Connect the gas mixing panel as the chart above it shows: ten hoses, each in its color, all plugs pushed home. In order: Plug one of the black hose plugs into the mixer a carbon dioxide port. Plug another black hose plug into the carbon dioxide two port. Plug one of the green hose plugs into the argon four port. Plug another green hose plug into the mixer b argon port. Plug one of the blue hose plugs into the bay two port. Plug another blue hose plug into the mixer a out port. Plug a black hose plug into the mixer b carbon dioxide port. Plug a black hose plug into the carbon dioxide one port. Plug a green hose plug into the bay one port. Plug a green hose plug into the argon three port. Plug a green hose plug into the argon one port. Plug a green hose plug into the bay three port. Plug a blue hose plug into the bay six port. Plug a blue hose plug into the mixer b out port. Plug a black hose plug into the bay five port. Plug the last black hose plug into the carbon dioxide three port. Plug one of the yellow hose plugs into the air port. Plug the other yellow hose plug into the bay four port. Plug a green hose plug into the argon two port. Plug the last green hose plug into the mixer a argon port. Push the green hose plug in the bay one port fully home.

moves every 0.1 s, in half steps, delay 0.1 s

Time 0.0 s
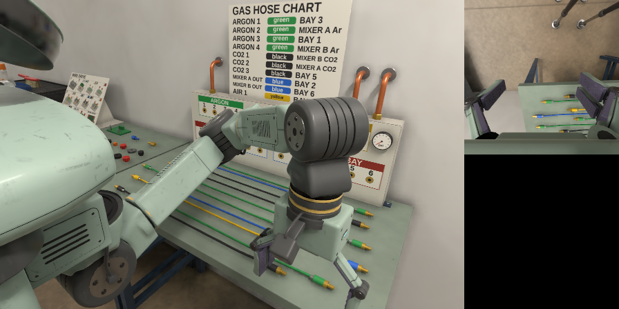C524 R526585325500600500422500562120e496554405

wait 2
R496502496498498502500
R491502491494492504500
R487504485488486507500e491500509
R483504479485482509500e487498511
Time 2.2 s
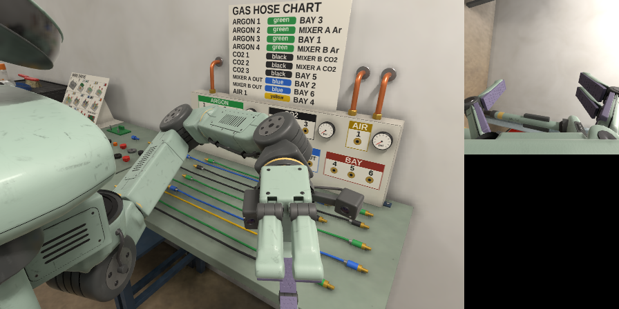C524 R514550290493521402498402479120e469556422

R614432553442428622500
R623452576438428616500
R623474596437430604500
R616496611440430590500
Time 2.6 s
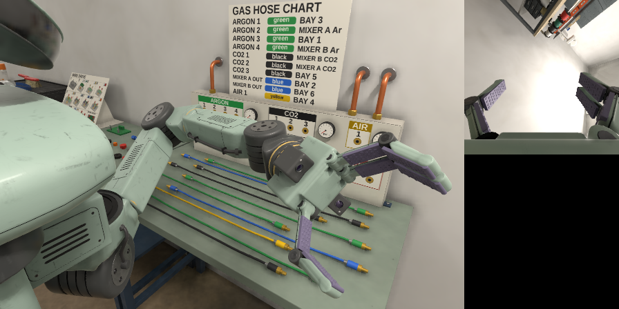C524 R537538301538493408569436534120e457556425

R602514622447430576500
R589526628454430563500e450494503
R569534634463430553500e452486497
R551540635473432544500e456486495
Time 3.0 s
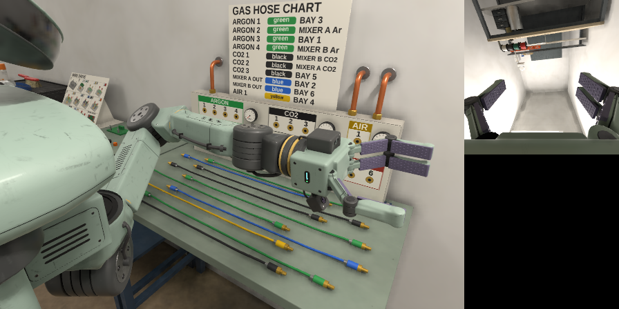C524 R557541326579495439560492579120e447557427

R533546634481432539500e462486495
R517548631486436533500e466486494
R500548622490440531500e469482492
R486548617492442529500e469482492
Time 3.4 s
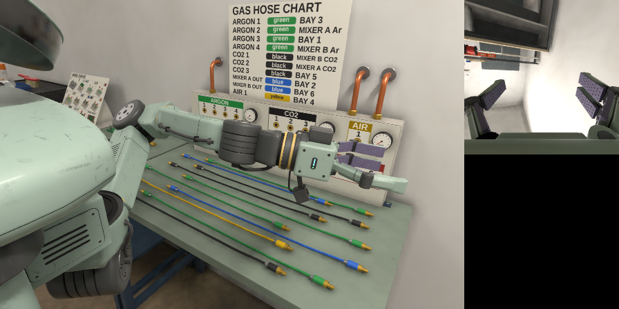C524 R563551353597513480518515597120e438554427

R473548606494448528500e473484490
R465546601496450526500e473486492
R460540587498456524500e479486491
R455538579499458522500e481486491
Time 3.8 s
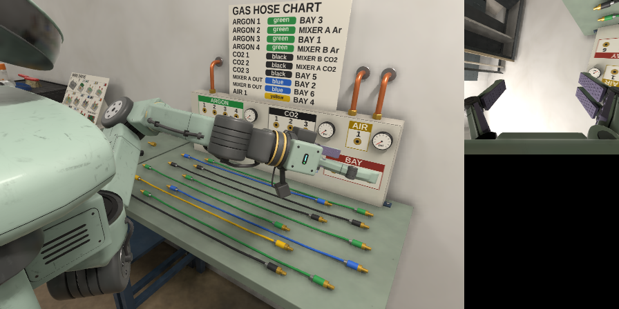C524 R557560374594531513480520596120e432552425

R456532565499464520500e483486491
R458528557499468518500e486488493
R461522547499474516500e489490493
R464518536501478514500e492490495
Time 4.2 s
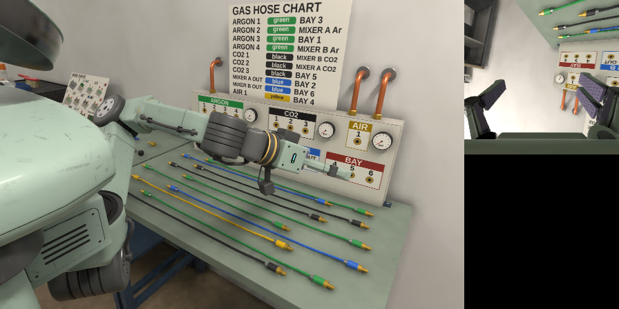C524 R548566387584543534456517588120e428550424

R472514528501482510500e494492494
R481508517500488506500e498494496
R491504511500492504500
R496502504
